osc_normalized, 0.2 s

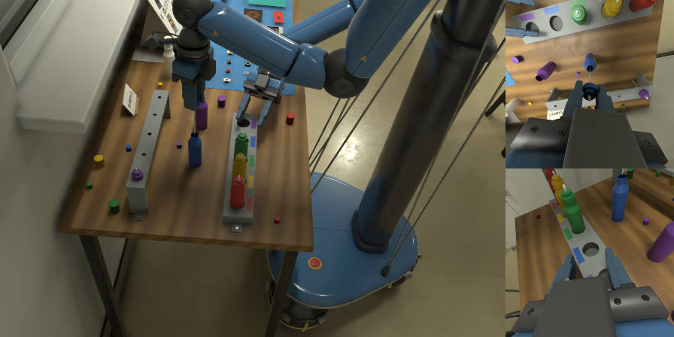R 345 35 67, 30 82 -50, 94 -34 0, 50. L 478 149 213, 0 0 -100, 38 93 0, 24. Base. Camera 367 958 891, -3 -67 -74, -100 -4 8

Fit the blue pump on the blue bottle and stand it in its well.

[0.000, 0.000, 0.000, 0.000, 0.000, 0.000, -0.07, 0.000, -0.002, -0.057, 0.000, 0.000, 0.000, 0.99, 0.000, 0.000, 0.000]
